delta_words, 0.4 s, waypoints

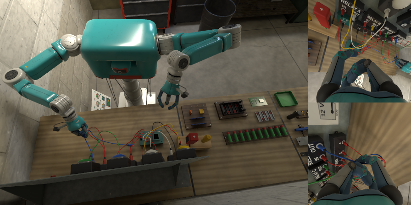R -355 833 188, 26 84 -48, 36 38 85, 0, tips 0 22 80, 5 0 121, 0 -7 98, -6 0 122. L 63 667 287, -18 80 -58, -24 -60 -76, 0, tips 0 -22 80, 15 0 123, 0 7 98, -15 0 123. Base. Camera 1860, 1 91 42, 100 -1 0

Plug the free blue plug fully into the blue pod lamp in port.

R left 8 away 8 tipaway 1 cw 2 tipleft 2t500502505i497500499m500491489r503500498 L right 0t500499505i500500500m500509489r500500500 B500500500
